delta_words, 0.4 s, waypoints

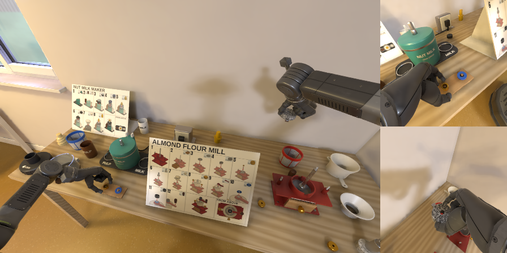R 388 343 512, -2 91 42, 100 0 3, 32, tips 15 15 124, 15 80 125, 6 45 62, -10 43 56, -22 42 51. L -390 664 385, 37 91 -20, -49 0 -87, 21, tips 15 -21 124, 15 -72 126, 7 -43 74, -10 -40 66, -22 -40 59. Base. Camera 691, 0 63 78, 100 0 0

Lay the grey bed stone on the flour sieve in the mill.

R right 1 tipaway 0 close 15t502526494i503473494m500500500r500500500l501499500 L left 2 away 1 tipaway 0 close 13t500492500i500511500m500500500r500500499l500500500 B500500500
